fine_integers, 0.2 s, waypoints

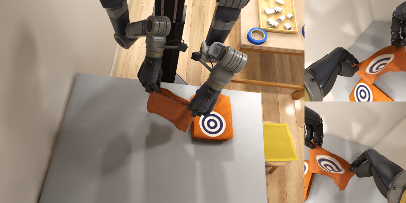R 327 -7 1095, 10 18 -98, 94 -33 4, 0, tips 18 39 125, 22 54 127, 4 54 124, -12 46 122, -28 49 109. L 390 139 1094, -5 -12 -99, -91 41 0, 1, tips 13 -40 123, 22 -56 127, 1 -55 126, -12 -47 122, -28 -49 109. Base. Camera 716 38 1890, -38 -6 -92, -13 99 -1
32658,-711,109522,-24807,-17574,-2841,14,1846,3917,12483,2223,5450,12688,390,5412,12371,-1237,4638,12184,-2763,4930,10927,38955,13888,109427,16509,-25433,1124,59,1300,-4000,12343,2191,-5570,12692,111,-5549,12563,-1226,-4719,12190,-2804,-4932,10911,0,0,0

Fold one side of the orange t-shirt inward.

32698,740,109537,-23918,-18622,-2753,0,2155,8404,9669,1748,2351,11084,467,4507,11925,-1243,4659,12195,-2753,4926,10927,37670,15810,109436,17695,-24705,1074,0,2180,-8130,9779,1852,-2637,11212,474,-4181,11847,-1227,-4798,12191,-2794,-5007,10910,0,-8,0
